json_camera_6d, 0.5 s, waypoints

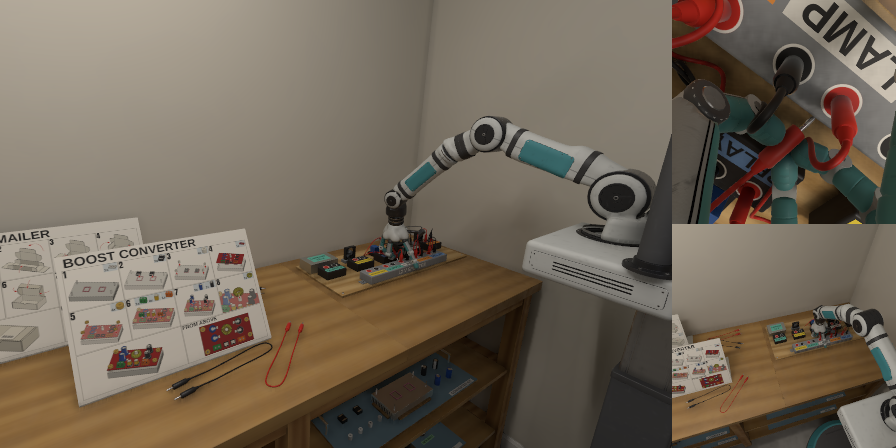R 237 131 1463, 5 91 41, -94 18 -28, 11, tips 0 -13 133, 102 -33 138, 7 12 132, -8 11 132, -102 -34 137. Base. Camera 570, 4 -96 -28
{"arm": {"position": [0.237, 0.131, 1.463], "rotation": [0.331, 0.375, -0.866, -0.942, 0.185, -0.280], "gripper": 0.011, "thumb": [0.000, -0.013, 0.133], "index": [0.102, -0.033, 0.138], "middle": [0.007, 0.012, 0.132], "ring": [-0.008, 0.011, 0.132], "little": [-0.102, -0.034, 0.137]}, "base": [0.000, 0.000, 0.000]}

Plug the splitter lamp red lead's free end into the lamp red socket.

{"arm": {"position": [0.242, 0.115, 1.447], "rotation": [0.332, 0.371, -0.867, -0.941, 0.187, -0.281], "gripper": 0.007, "thumb": [0.000, -0.011, 0.131], "index": [0.102, -0.034, 0.138], "middle": [0.007, 0.009, 0.131], "ring": [-0.007, 0.010, 0.131], "little": [-0.102, -0.033, 0.138]}, "base": [0.000, 0.000, 0.000]}
